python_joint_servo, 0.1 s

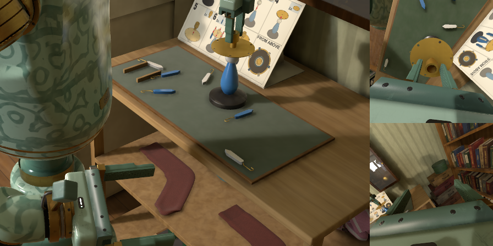R joints -52 46 41 125 -40 32 -86, 359 -391 1085, 87 49 -7, 46 -85 -25, 110. L joints -36 99 14 107 109 -72 21, 356 480 948, 1 0 -100, 35 94 0, 44. Torso joints 389. Base. Camera 513 -1008 1656, -15 81 -56, 98 21 4
right.servo_j([-0.904, 0.800, 0.718, 2.182, -0.691, 0.552, -1.504])
right.gripper.move(0.110)
left.servo_j([-0.633, 1.729, 0.244, 1.872, 1.896, -1.259, 0.375])
left.gripper.move(0.044)
torso.move(0.389)
base.move(0.000, 0.000, 0.000)

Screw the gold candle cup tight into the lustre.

right.servo_j([-0.907, 0.800, 0.722, 2.185, -0.691, 0.552, -1.501])
left.servo_j([-0.595, 1.748, 0.192, 1.869, 1.909, -1.235, 0.891])
torso.move(0.388)
